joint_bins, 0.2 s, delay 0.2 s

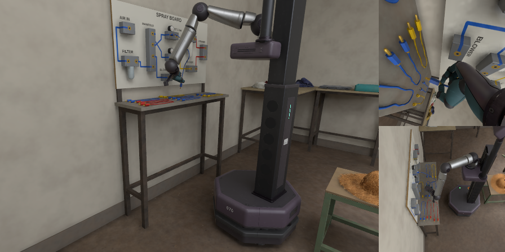R joints -37 78 13 76 -86 85 86, 522 179 892, -2 -87 -48, 99 -7 8, 0, tips 17 36 106, 19 52 108, 7 45 63, -10 43 56, -22 42 51. Torso joints 812. Base. Camera -670 1207 996, 71 -66 -25, -67 -74 2

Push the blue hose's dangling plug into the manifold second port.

135 111 137 134 141 133 143 1 128 128 128 128 128 128 128 128 128 128 128 128 128 128 128 128 128 128 128
